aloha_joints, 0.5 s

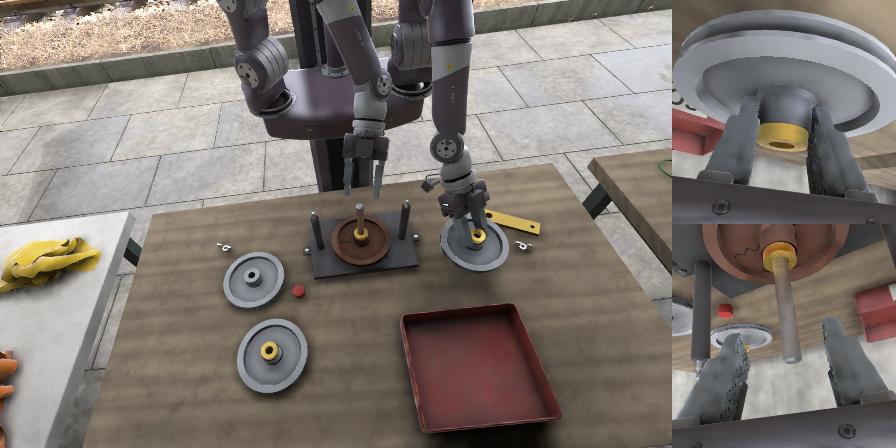R joints -56 0 50 103 -74 41 137, 368 14 163, 62 -20 -76, 29 96 -1, 56. L joints 1 -8 84 77 -113 17 136, 472 256 81, 53 28 -80, -46 89 0, 37. Torso joints 751. Base. Camera 855 -45 716, -59 -1 -81, 9 99 -8
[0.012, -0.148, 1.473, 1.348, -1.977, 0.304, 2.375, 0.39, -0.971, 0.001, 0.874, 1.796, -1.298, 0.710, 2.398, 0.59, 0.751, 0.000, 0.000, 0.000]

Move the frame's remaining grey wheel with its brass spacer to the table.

[0.001, -0.112, 1.561, 1.279, -2.178, 0.370, 2.596, 0.28, -0.959, 0.080, 0.997, 1.713, -1.486, 0.657, 2.578, 0.59, 0.749, 0.000, 0.000, 0.000]
